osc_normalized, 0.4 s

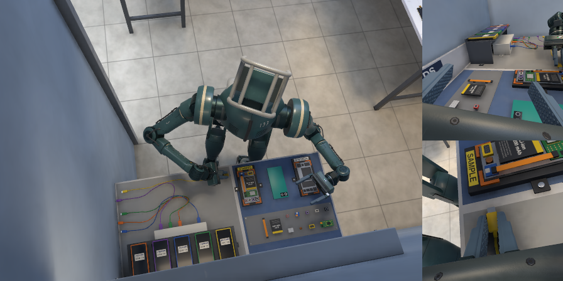R 286 -60 866, -21 70 -69, 96 29 0, 15. L 349 320 1000, 55 -83 -7, -80 -50 -35, 110. Base. Camera 690 -162 2515, -33 0 -94, -13 99 5

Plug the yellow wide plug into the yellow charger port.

[0.079, -0.135, 0.371, -0.004, 0.010, -0.187, 1.00, 0.000, 0.000, 0.000, 0.000, 0.000, 0.000, -1.00, 0.000, 0.000, 0.000]
